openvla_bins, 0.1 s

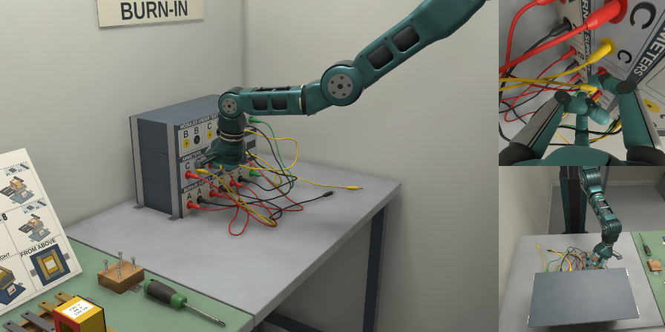R -73 7 1372, -18 41 89, -7 -91 41, 30, tips 0 30 106, 17 10 152, -18 10 152. Base. Camera 1441, -1 -94 -34

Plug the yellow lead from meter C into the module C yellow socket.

128 129 128 128 128 128 50 128 128 128 128 128 128 128 128 128 128 128 128
